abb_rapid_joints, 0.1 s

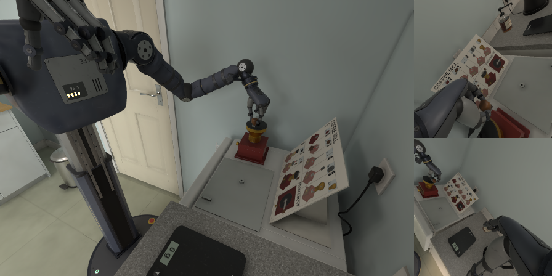R joints 117 47 -68 125 -78 87 -130, 372 -95 566, 0 0 -100, 82 57 0, 96, tips 15 -12 123, 21 106 124, 4 106 125, -13 107 122, -28 104 102. L joints -3 44 33 102 64 -87 -30, 434 504 239, 0 -1 -100, -95 32 0, 10, tips 15 -30 124, 15 -65 125, 7 -45 63, -10 -42 56, -22 -42 51. Torso joints 877. Base. Camera 714 -215 626, -50 67 -54, 80 60 0
T_ROB_R: MoveAbsJ [117.3,46.9,-68.3,125.4,-77.9,87.1,-129.5], vmax, fine, tool0;
T_ROB_R: g_MoveTo 96.0;
T_ROB_R: Set_thumb [15.0,-12.0,123.1];
T_ROB_R: Set_index [21.1,105.6,124.2];
T_ROB_R: Set_middle [4.0,106.3,125.3];
T_ROB_R: Set_ring [-12.5,106.7,121.6];
T_ROB_R: Set_little [-28.1,104.4,102.2];
T_ROB_L: MoveAbsJ [-3.0,44.2,33.3,101.8,64.5,-86.9,-29.6], vmax, fine, tool0;
T_ROB_L: g_MoveTo 9.9;
T_ROB_L: Set_thumb [15.1,-30.1,124.0];
T_ROB_L: Set_index [15.1,-65.1,124.8];
T_ROB_L: Set_middle [6.6,-44.9,62.9];
T_ROB_L: Set_ring [-10.3,-42.5,56.1];
T_ROB_L: Set_little [-22.0,-42.1,51.1];
Set_torso [876.6];
Set_base [0.0,0.0,0.0];

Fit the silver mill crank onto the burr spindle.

T_ROB_L: MoveAbsJ [-2.8,44.5,33.3,101.9,64.6,-87.2,-29.3], vmax, fine, tool0;
T_ROB_L: g_MoveTo 12.1;
T_ROB_L: Set_thumb [15.1,-28.1,124.0];
T_ROB_L: Set_index [15.1,-67.1,124.8];
T_ROB_L: Set_middle [6.6,-45.0,62.9];
T_ROB_L: Set_ring [-10.4,-41.1,56.1];
T_ROB_L: Set_little [-21.3,-41.2,51.6];
